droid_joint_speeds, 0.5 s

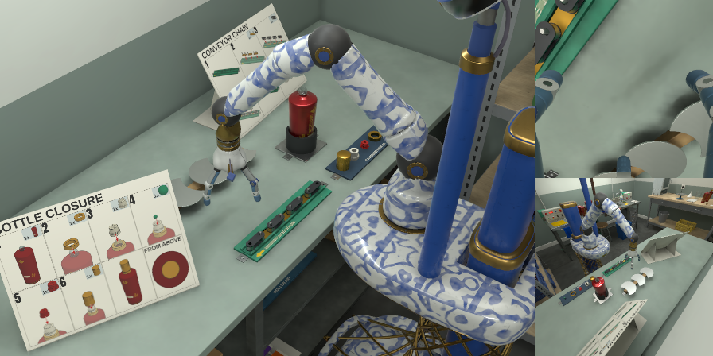R joints -17 37 2 100 -1 43 8, 510 148 94, -2 0 -100, 98 19 -2, 137, tips 0 -76 147, 66 39 147, -67 38 147. Torso joints 535. Base. Camera -360 1182 1253, 45 -62 -64, -81 -59 0

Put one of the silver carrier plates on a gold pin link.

[0.33, 0.44, 0.09, -0.85, -0.09, 0.42, -0.64, 0.00, 0.000, 0.000, 0.000, 0.000, 0.000, 0.000, 0.000, 0.000, 0.000, 0.000, 0.000, 0.000, 0.000]
